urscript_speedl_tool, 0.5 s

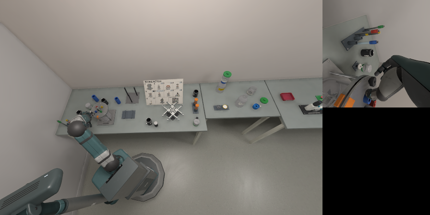R -782 1173 610, 14 77 62, -98 1 20, 28, tips 15 17 124, 15 77 125, 7 44 74. Base. Camera 1380, -6 87 48, 100 7 0

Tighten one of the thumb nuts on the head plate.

speedl(in_tool([-0.014, 0.003, -0.019, 0.39, 0.48, -0.24]), a=5)
rq_move(182)
set_thumb([0.000, 0.000, 0.000])
set_index([0.000, 0.000, 0.000])
set_middle([0.000, 0.000, 0.000])
set_base([0.000, 0.000, 0.000])
